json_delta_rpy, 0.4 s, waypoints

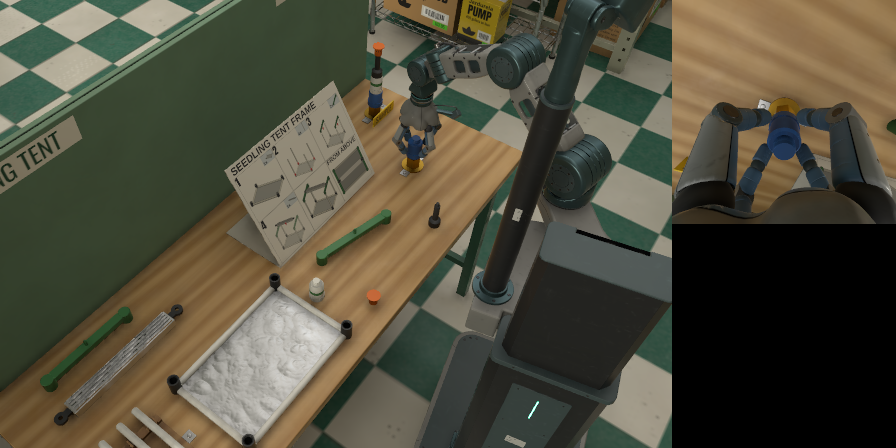R 391 494 84, 0 0 -100, -80 60 0, 53, tips 0 -36 158, 36 0 158, 0 36 157, -36 0 157. Base. Camera -911 156 1336, 58 26 -77, 41 -91 0

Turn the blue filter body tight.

{"arm": {"position": {"x": -0.3, "y": 0.2, "z": 0.0}, "rotation": {"roll": 0.0, "pitch": 0.1, "yaw": 34.4}, "grip": 0.25, "thumb": {"thumb_x": 0.0, "thumb_y": 7.3, "thumb_z": 0.0}, "index": {"index_x": -7.0, "index_y": 0.0, "index_z": 0.0}, "middle": {"middle_x": 0.0, "middle_y": -7.0, "middle_z": 0.0}, "ring": {"ring_x": 6.6, "ring_y": 0.0, "ring_z": 0.0}}, "base": {"forward": 0.1, "left": 0.0, "turn_left": 0.0}}
